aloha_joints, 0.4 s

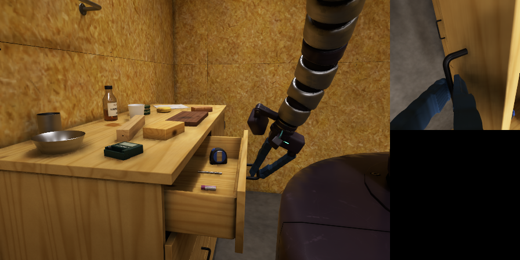R joints -36 23 29 14 16 14 -30, 694 135 52, 25 39 -88, 1 91 41, 9. Torso joints 220. Camera -113 163 369, 95 21 -21, 21 -98 -1
[-0.634, 0.407, 0.513, 0.242, 0.283, 0.236, -0.528, 0.08, 0.220]

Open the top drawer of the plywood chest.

[-0.490, 0.419, 0.516, 0.223, 0.300, 0.278, -0.677, 0.01, 0.221]
